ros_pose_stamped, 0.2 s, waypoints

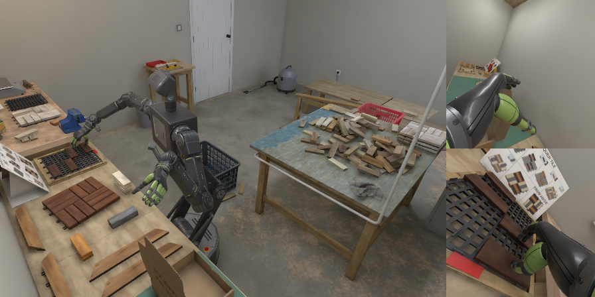R 455 -632 62, 20 -13 -97, 97 17 18, 52, tips 14 15 124, 24 82 125, 7 82 126, -10 40 66, -21 39 60. L 388 504 413, 92 20 -34, 8 -94 -34, 96, tips 15 12 123, 21 -106 124, 4 -106 125, -13 -107 122, -28 -104 102. Base. Camera 588 1326 1126, -48 -69 -54, -83 56 1
right_pose: {position: {x: 0.4548, y: -0.6324, z: 0.0621}, orientation: {x: 0.643, y: 0.756, z: 0.015, w: 0.118}}
right_gripper: {position: 0.0524}
right_thumb: {thumb_x: 0.0142, thumb_y: 0.0147, thumb_z: 0.1235}
right_index: {index_x: 0.0238, index_y: 0.0818, index_z: 0.1254}
right_middle: {middle_x: 0.0066, middle_y: 0.0823, middle_z: 0.1256}
right_ring: {ring_x: -0.0097, ring_y: 0.0399, ring_z: 0.0661}
right_little: {little_x: -0.0210, little_y: 0.0393, little_z: 0.0596}
left_pose: {position: {x: 0.3881, y: 0.5036, z: 0.4132}, orientation: {x: -0.817, y: 0.063, z: -0.549, w: 0.167}}
left_gripper: {position: 0.0960}
left_thumb: {thumb_x: 0.0151, thumb_y: 0.0120, thumb_z: 0.1231}
left_index: {index_x: 0.0211, index_y: -0.1057, index_z: 0.1242}
left_middle: {middle_x: 0.0040, middle_y: -0.1063, middle_z: 0.1253}
left_ring: {ring_x: -0.0125, ring_y: -0.1069, ring_z: 0.1216}
left_little: {little_x: -0.0282, little_y: -0.1044, little_z: 0.1022}
base: {forward: 0.0000, left: 0.0000, turn_left: 0.000}

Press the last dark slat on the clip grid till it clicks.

right_pose: {position: {x: 0.4560, y: -0.6307, z: 0.0481}, orientation: {x: 0.643, y: 0.757, z: 0.016, w: 0.119}}
right_gripper: {position: 0.0591}
right_thumb: {thumb_x: 0.0163, thumb_y: 0.0074, thumb_z: 0.1255}
right_index: {index_x: 0.0237, index_y: 0.0819, index_z: 0.1256}
right_middle: {middle_x: 0.0066, middle_y: 0.0826, middle_z: 0.1259}
right_ring: {ring_x: -0.0098, ring_y: 0.0408, ring_z: 0.0659}
right_little: {little_x: -0.0215, little_y: 0.0393, little_z: 0.0585}
left_pose: {position: {x: 0.3886, y: 0.5018, z: 0.4139}, orientation: {x: -0.818, y: 0.066, z: -0.547, w: 0.166}}
left_thumb: {thumb_x: 0.0150, thumb_y: 0.0119, thumb_z: 0.1231}
left_index: {index_x: 0.0211, index_y: -0.1056, index_z: 0.1242}
left_middle: {middle_x: 0.0040, middle_y: -0.1062, middle_z: 0.1253}
base: {forward: 0.0003, left: -0.0004, turn_left: 0.000}
